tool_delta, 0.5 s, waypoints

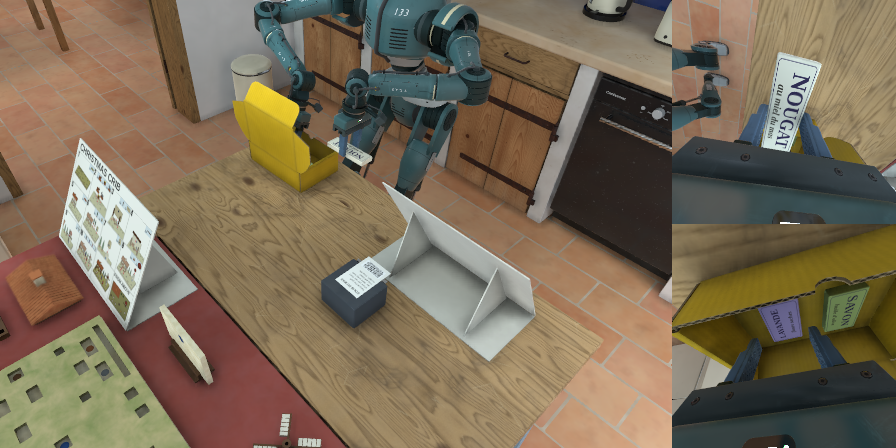R -161 956 1378, -30 90 -30, 70 -1 -71, 67. L 43 864 1220, -8 100 0, -70 -6 -71, 44. Base. Camera 1816, 0 69 72, 100 0 0

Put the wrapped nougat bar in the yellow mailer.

R457444406475495462497 L382504523500500500491 B500500500
